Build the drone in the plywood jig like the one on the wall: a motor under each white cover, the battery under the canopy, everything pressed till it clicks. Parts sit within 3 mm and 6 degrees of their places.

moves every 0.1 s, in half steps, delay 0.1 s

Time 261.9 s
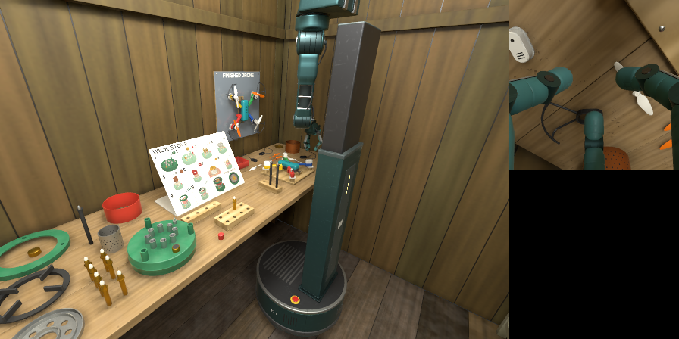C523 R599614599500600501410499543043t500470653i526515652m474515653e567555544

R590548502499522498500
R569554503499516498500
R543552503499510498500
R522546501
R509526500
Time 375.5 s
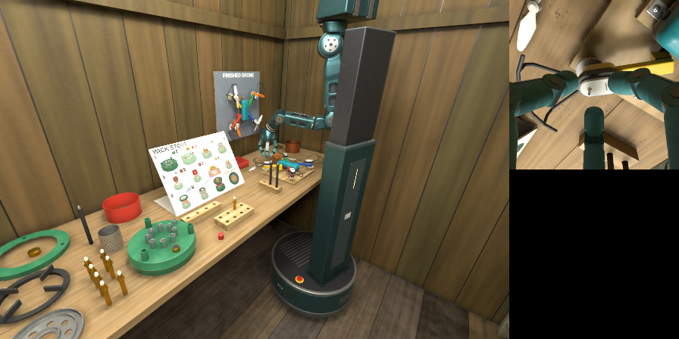C523 R522614567498600497577499437027t500478652i518511652m481511652e601558545

R494498515494536502500t500503499i496498499m503498499
R496500517493540501500t500501500i499500500m501499500
R494500518493542501500
R493502519493546501500
R493504519490550501500
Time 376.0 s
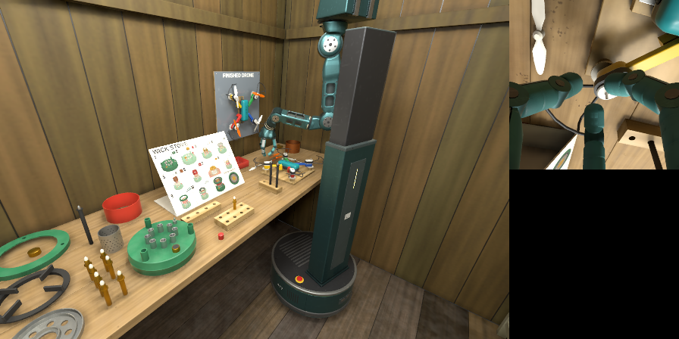C523 R520613571495600492549496413023t500479652i517510652m482510652e595559546

R493504519490550501500
R493504519489550499500
R493504519489550499500
R493504519490548498500
R494506518490544498500
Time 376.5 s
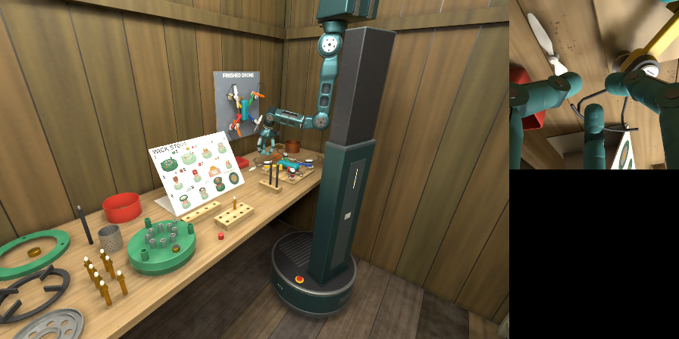C523 R518615576489598485503486401024t500479653i517510652m482510652e587559548

R494506515490540498500
R494508515489538496500
R494508515487538497500
R493508514487540497500
R493510514486544496500
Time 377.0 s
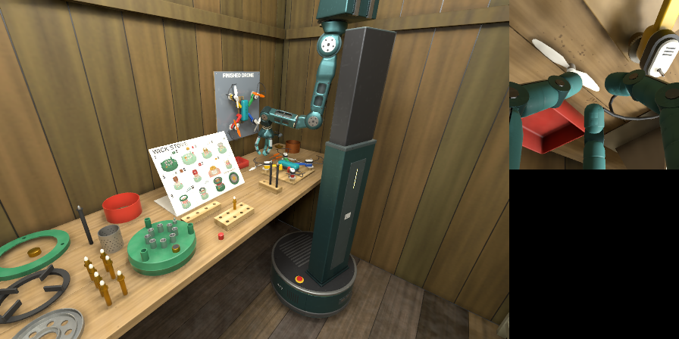C523 R516616581484597480465475410024t500479653i517510652m482510652e579559552

R493512516485546494500
R491514518485548494500
R491514518484548493500
R493514516484546493500
R492514515484546493500
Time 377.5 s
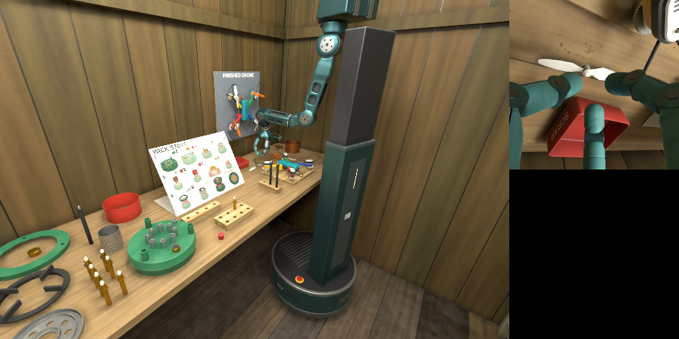C523 R514620585479594474428467439024t500479653i517510652m482510652e570557558

R493514514482544491500
R492514512482540491500
R492514509484536493500
R492512509485534494500
R492512506486534493500
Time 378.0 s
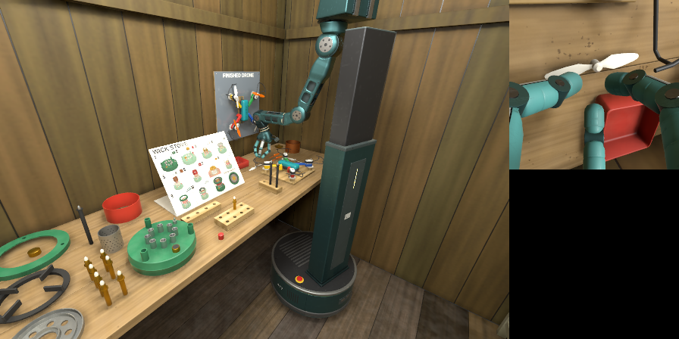C523 R511624588475591468409466477024t500479653i517510652m482510652e563554566

R491514502485530492500
R490516498485526492500
R489516493486522493500
R491514489488520495500
R493512488488520495500
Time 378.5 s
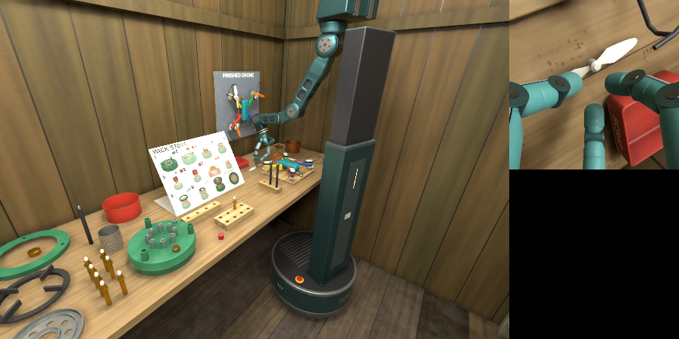C523 R509628587472588463404472505024t500479653i517510652m482510652e557550572

R494512487489516496500
R496508493493508498500
hold
hold
R500500497500500500500
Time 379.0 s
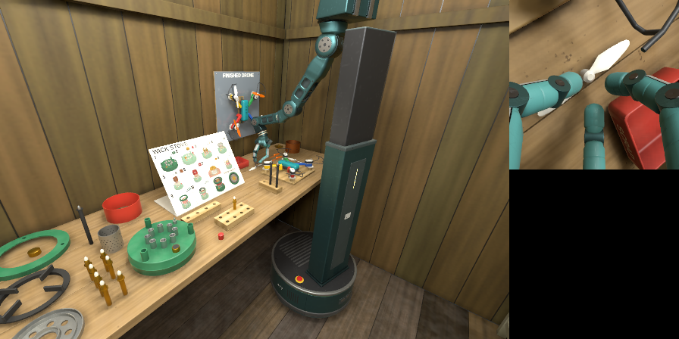C523 R507630585470587460405475516024t500479653i517510652m482510652e555548574

hold
R500502497
R494508489
R486518480
R485526482
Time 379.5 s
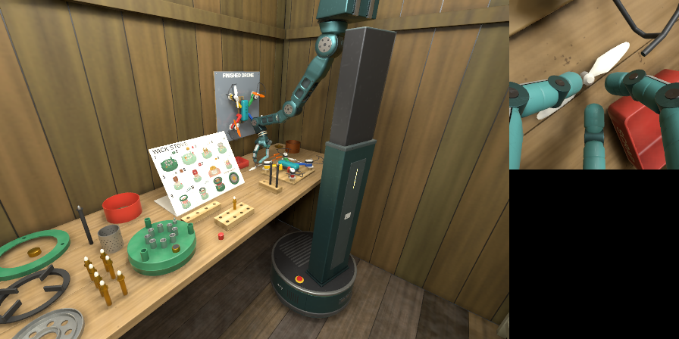C523 R507631583470587460405475516024t500479653i517510652m482510652e554548574

R488530489
R495526497
R500518500
hold
hold
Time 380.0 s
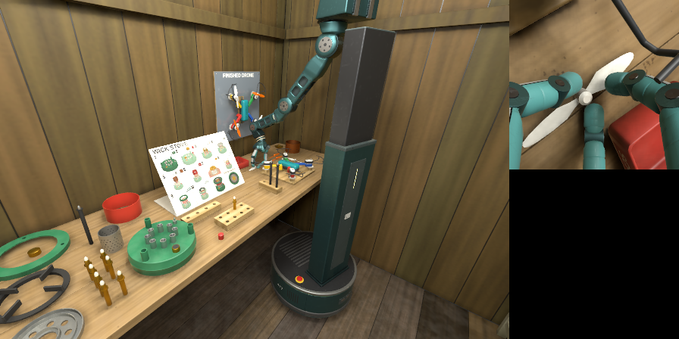C523 R505638581471586459405475516023t500480652i517510652m482510652e548544576

hold
Rt500502500i498499500m502499500
Rt500504500i496498500m504498500
hold
Rt500504500i496498500m504498500
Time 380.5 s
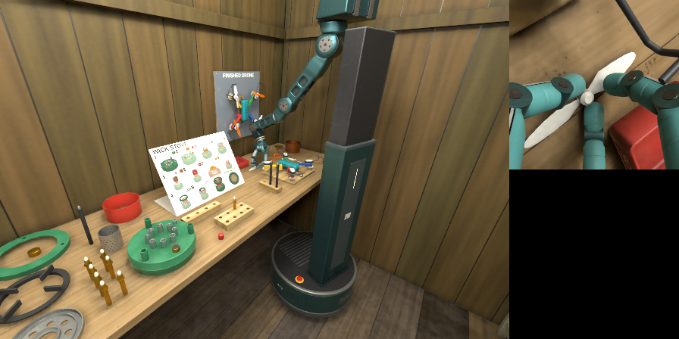C523 R505638581470587460405475516016t500484652i514508652m485509652e548544576

Rt500504500i496498500m504498500
Rt500499500i496498500m500500501
Ri496498500m499500500
Ri496498500
Ri496498500
